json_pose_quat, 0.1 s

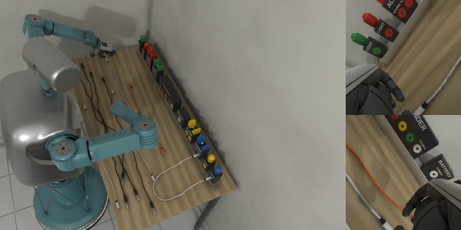R 456 -41 34, 0 -21 -98, 100 0 0, 10, tips 18 29 106, 18 64 108, 6 44 74. L 455 548 34, -1 21 -98, -100 0 1, 9, tips 18 -30 106, 18 -64 108, 7 -44 75. Base. Camera 129 -806 1295, 33 50 -80, 90 -42 11
{"right": {"position": [0.456, -0.041, 0.034], "rotation": [0.074, 0.704, 0.702, -0.075], "gripper": 0.010, "thumb": [0.018, 0.029, 0.106], "index": [0.018, 0.064, 0.108], "middle": [0.006, 0.044, 0.074]}, "left": {"position": [0.455, 0.548, 0.034], "rotation": [0.072, -0.703, 0.703, 0.077], "gripper": 0.009, "thumb": [0.018, -0.030, 0.106], "index": [0.018, -0.064, 0.108], "middle": [0.007, -0.044, 0.075]}, "base": [0.000, 0.000, 0.000]}

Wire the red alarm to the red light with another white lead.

{"right": {"position": [0.456, -0.042, 0.009], "rotation": [0.075, 0.703, 0.703, -0.074], "middle": [0.006, 0.044, 0.073]}, "left": {"position": [0.455, 0.548, 0.009], "rotation": [0.073, -0.704, 0.703, 0.075], "gripper": 0.010, "thumb": [0.017, -0.029, 0.106]}}
